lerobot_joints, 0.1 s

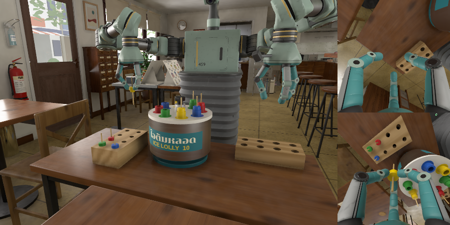R joints 98 48 -85 102 -125 122 82, 492 -260 1009, 0 0 -100, -36 93 0, 21, tips 0 -19 144, 15 9 143, -15 9 143. L joints 111 34 -113 78 -102 101 -104, 580 240 1008, 0 0 -100, -39 -92 0, 56, tips 0 36 147, 31 -18 147, -31 -18 147. Torso joints 340. Base. Camera 1276 107 1129, -93 -26 -25, -27 96 -1
{"right_j1.pos": 97.6, "right_j2.pos": 48.0, "right_j3.pos": -85.4, "right_j4.pos": 102.5, "right_j5.pos": -125.1, "right_j6.pos": 121.9, "right_j7.pos": 82.1, "right_grip.pos": 14, "right_thumb_x.pos": 0.0, "right_thumb_y.pos": -19.4, "right_thumb_z.pos": 144.1, "right_index_x.pos": 14.9, "right_index_y.pos": 8.9, "right_index_z.pos": 142.7, "right_middle_x.pos": -15.5, "right_middle_y.pos": 9.3, "right_middle_z.pos": 143.1, "left_j1.pos": 111.0, "left_j2.pos": 33.6, "left_j3.pos": -112.7, "left_j4.pos": 77.8, "left_j5.pos": -101.7, "left_j6.pos": 100.5, "left_j7.pos": -104.4, "left_grip.pos": 40, "left_thumb_x.pos": 0.0, "left_thumb_y.pos": 36.2, "left_thumb_z.pos": 146.6, "left_index_x.pos": 31.5, "left_index_y.pos": -18.0, "left_index_z.pos": 146.6, "left_middle_x.pos": -31.1, "left_middle_y.pos": -17.8, "left_middle_z.pos": 146.7, "t1.pos": 340.5, "forward.pos": 0.0, "left.pos": 0.0, "turn_left.pos": 0.0}

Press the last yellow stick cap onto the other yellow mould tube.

{"right_j1.pos": 99.7, "right_j2.pos": 44.2, "right_j3.pos": -81.0, "right_j4.pos": 112.3, "right_j5.pos": -122.6, "right_j6.pos": 127.0, "right_j7.pos": 93.7, "right_grip.pos": 4, "right_thumb_x.pos": 0.0, "right_thumb_y.pos": -9.4, "right_thumb_z.pos": 139.7, "right_index_x.pos": 3.4, "right_index_y.pos": 2.1, "right_index_z.pos": 136.6, "right_middle_x.pos": -3.7, "right_middle_y.pos": 2.3, "right_middle_z.pos": 137.1, "left_j1.pos": 111.0, "left_j2.pos": 33.6, "left_j3.pos": -112.7, "left_j4.pos": 77.7, "left_j5.pos": -101.7, "left_j6.pos": 100.5, "left_j7.pos": -104.4, "left_grip.pos": 40, "left_thumb_x.pos": 0.0, "left_thumb_y.pos": 36.0, "left_thumb_z.pos": 146.9, "left_index_x.pos": 31.1, "left_index_y.pos": -17.6, "left_index_z.pos": 146.6, "left_middle_x.pos": -30.6, "left_middle_y.pos": -17.9, "left_middle_z.pos": 146.7, "t1.pos": 340.4, "forward.pos": -0.2, "left.pos": -0.1, "turn_left.pos": 0.0}
